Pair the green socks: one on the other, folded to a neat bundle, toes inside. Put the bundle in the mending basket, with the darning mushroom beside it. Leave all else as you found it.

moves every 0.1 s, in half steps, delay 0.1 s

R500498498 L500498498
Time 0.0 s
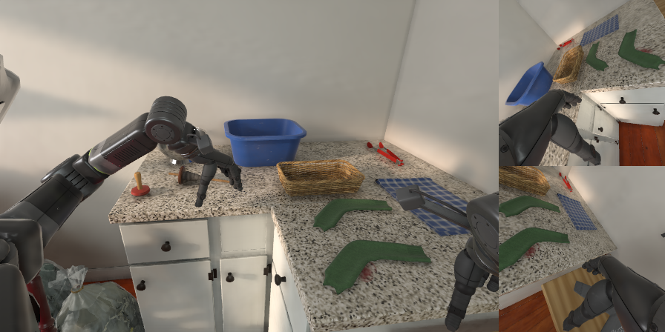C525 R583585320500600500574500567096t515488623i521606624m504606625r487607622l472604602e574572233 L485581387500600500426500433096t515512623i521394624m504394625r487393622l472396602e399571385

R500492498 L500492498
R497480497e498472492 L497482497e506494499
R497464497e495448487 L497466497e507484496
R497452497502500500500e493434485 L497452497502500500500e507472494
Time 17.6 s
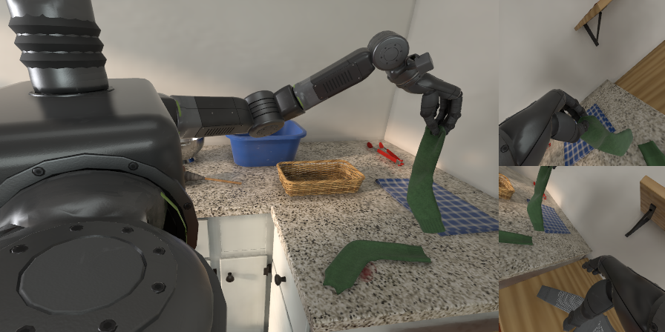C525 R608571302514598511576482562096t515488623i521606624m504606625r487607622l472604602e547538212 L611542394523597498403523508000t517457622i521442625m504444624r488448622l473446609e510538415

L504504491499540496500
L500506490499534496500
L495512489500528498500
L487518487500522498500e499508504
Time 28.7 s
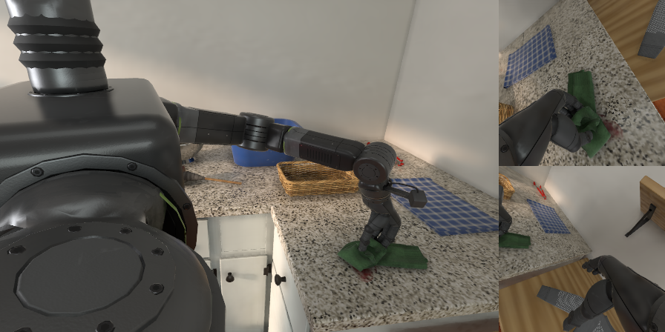C525 R608571302514598511576482562096t515488623i521606624m504606625r487607622l472604602e547538212 L576609373468594487412466467035t515479624i521428625m504429625r488429622l472427610e505550418

hold
hold
hold
L506482501502504498500t500503500i500497500m500497500r500496500l500497500
L518466500501508496500t500505500i500495500m500494500r500494500l500495500
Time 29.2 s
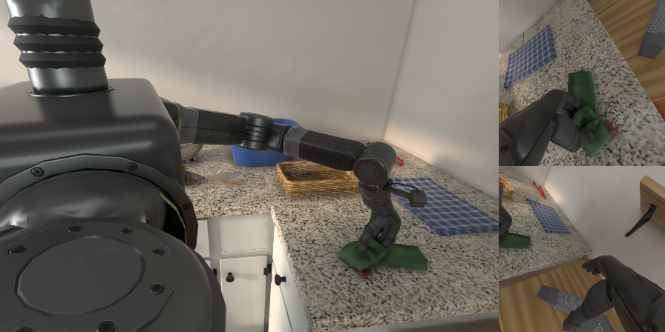C525 R608571302514598511576482562096t515488623i521606624m504606625r487607622l472604602e547538212 L577608373468594488412466467036t515479624i521427625m504428625r488427621l472425609e505550418

L533454501502514491500t500505500m500495500l500495500e516470490
L541456501502520489500
L550470503503526485500
L552486503502530483500
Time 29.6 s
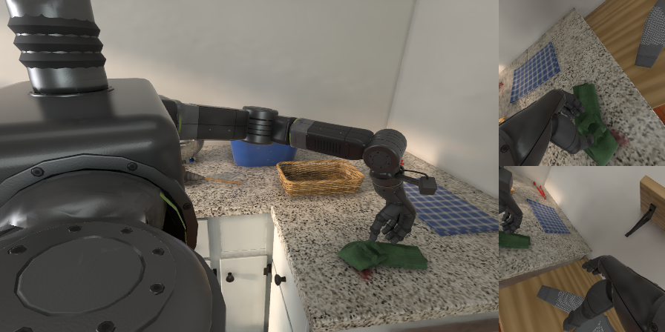C525 R608571302514598511576482562096t515488623i521606624m504606625r487607622l472604602e547538212 L587600374475597494405474481046t515483624i521423625m504423625r488422621l472420609e508545416

L556498504502530481500
L558504504500530482500
L560508503500530482500
L558508504502530481500
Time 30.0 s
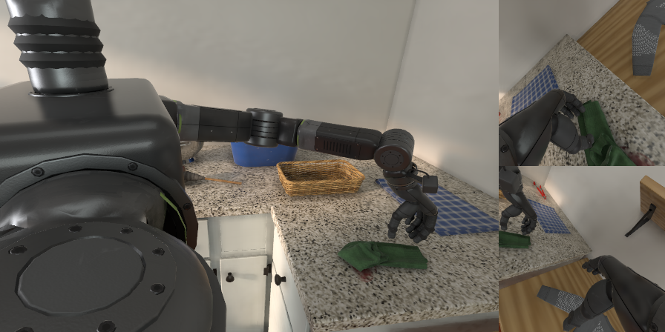C525 R608571302514598511576482562096t515488623i521606624m504606625r487607622l472604602e547538212 L598601374485599499401485500046t515483624i521423625m504423625r488422621l472420609e511547411

L548506502500524484500
L533504501501518487500
L517500502
hold
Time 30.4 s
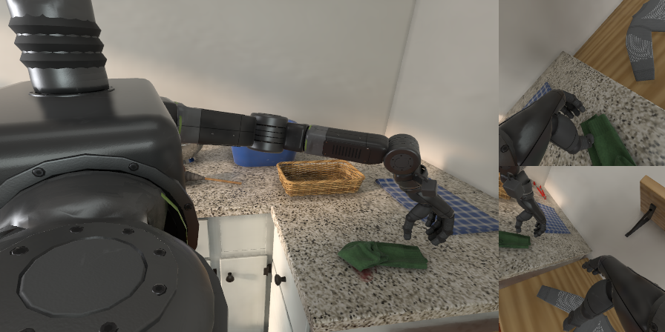C525 R608571302514598511576482562096t515488623i521606624m504606625r487607622l472604602e547538212 L607602375493600502401493513046t515483624i521423625m504423625r488422621l472420609e513548407

hold
hold
hold
L492530500
L487562499
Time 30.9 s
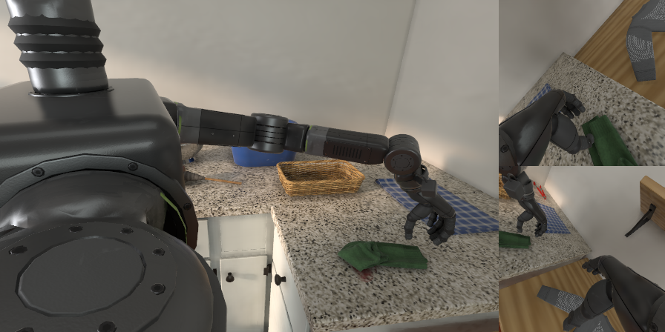C525 R608571302514598511576482562096t515488623i521606624m504606625r487607622l472604602e547538212 L607604375493600501401493513046t515483624i521423625m504423625r488422621l472420609e513549407

L488570501e494530493
L492554502t500497500i500502500m500503500r500502500l500503500
L492528502t500496500i500501500m500501500r500503500
L490510500t501492499i500503500m500502500r500506500l500505500
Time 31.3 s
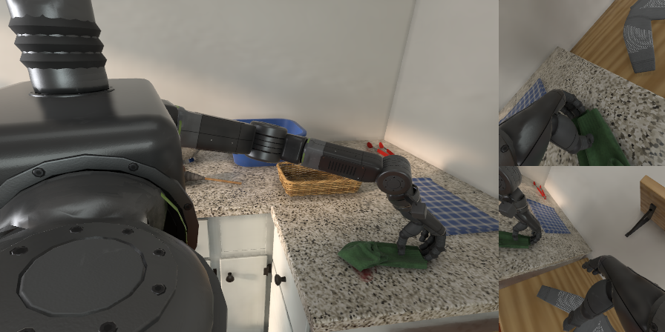C525 R608571302514598511576482562096t515488623i521606624m504606625r487607622l472604602e547538212 L605615375494600501401494513043t515482624i521424625m504425625r488424621l472422609e512554406

L486506501t500496500i500504500m500504500r500504500l500504500
L486506503t500496500i500504500m500505500r500504500l500505500
L486506503i500504500m500505500r500504500l500504500
L487506505t500497500i500507500m500505500r500504500l500505500
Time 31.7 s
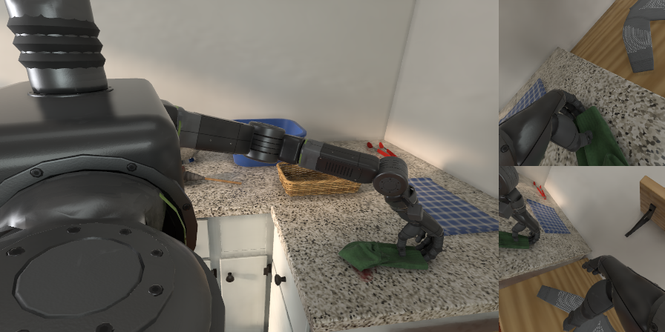C525 R608571302514598511576482562096t515488623i521606624m504606625r487607622l472604602e547538212 L604615375494600501401494513035t515476624i521424625m504429625r488429621l472428609e511554408

L485506505t500497500i500511500m500505500r500504500l500505500
L484506503t500497500i500512500m500505500r500504500l500505500
L484506503t500497500i500511500m500505500r500504500l500505500
L486506503t500495500i500506500m500505500r500504500l500505500
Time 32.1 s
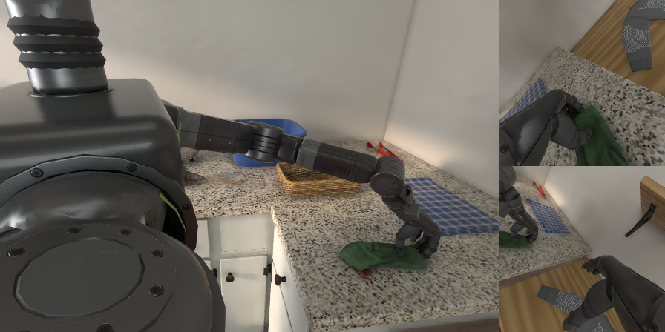C525 R608571302514598511576482562096t515488623i521606624m504606625r487607622l472604602e547538212 L602615375494600501401494513023t515473624i521434626m504435625r488434621l472434609e510554409

L487506505t500497500i500506500m500505500r500504500l500505500
L486506503t500497500i500506499m500505500r500504500
Lt500497500r500504500
L491506504t500497500r500503500
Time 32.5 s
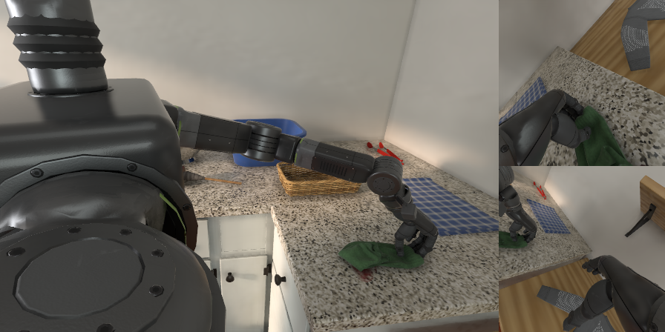C525 R608571302514598511576482562096t515488623i521606624m504606625r487607622l472604602e547538212 L601615375494600501401494513013t515468624i521440625m504441625r488439621l472439609e509555411

Lt500497500i500502500
Lt500497500i500504500m500505500r500504500l500505500
Lt500497500r500504500
Lt500497500i500505500m500505500r500504500l501505500
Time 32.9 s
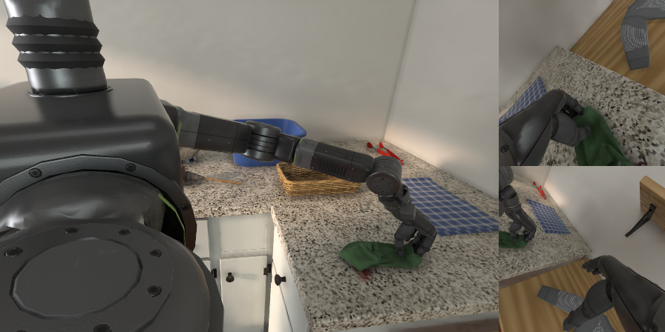C525 R608571302514598511576482562096t515488623i521606624m504606625r487607622l472604602e547538212 L601615375494600501401493513007t515466624i521443626m504445626r488444621l472443609e509555411

Lt500496500i500506500m500506500r500504500l501505500
Lt500495500i500506500m500506500r500504500l500505500
Li500507499m500506499r500504500l500505500
Lt500499500i500508498m500506499r500505500l500505500
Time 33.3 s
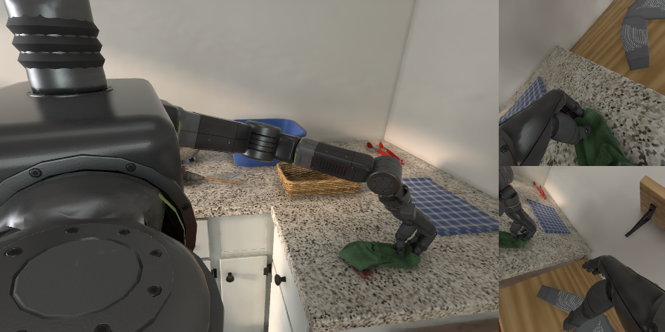C525 R608571302514598511576482562096t515488623i521606624m504606625r487607622l472604602e547538212 L601615375494600501401493513003t515466625i521447626m504448627r488448621l472449609e509554411

Lt500492498i500506498m500504498r500506500
Lt501486496i499509497m501505497
Lt501480494i499510496m501506497
L492492502500498500500
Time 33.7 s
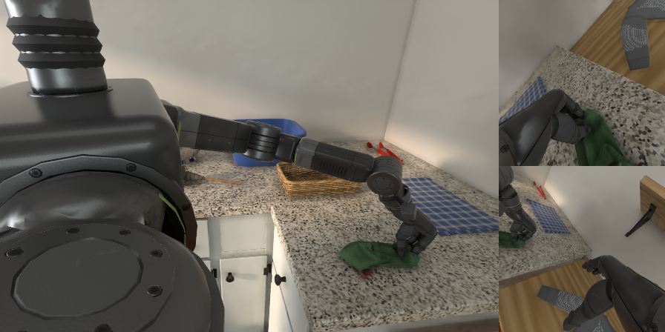C525 R608571302514598511576482562096t515488623i521606624m504606625r487607622l472604602e547538212 L601615375493600501401493513002t515465625i521448626m504449626r488453622l472451609e509554411

L490464502499494496500m500506497
L486440501498490492500
L478426501499486488500i498511496
R496496501500500500500 L465430498499482486500e480476539
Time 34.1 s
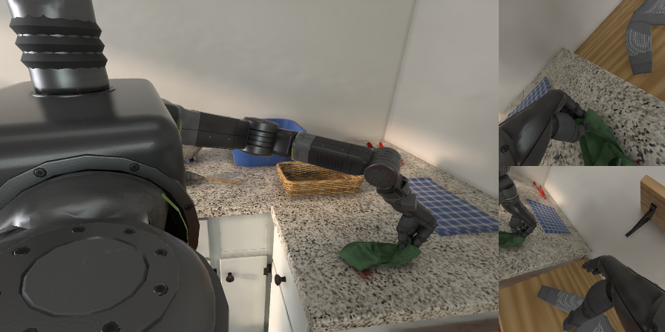C525 R608571302514598511576482562096t515488623i521606624m504606625r487607622l472604602e547538212 L598604375499600501400499505000t514462625i521447626m504451625r488453621l472451609e506551416

L454438498500476484500m501505498e472482541
L448454497502470481500i499512496e469494537
L446470496502470479500e473504528
L443490494502470479500
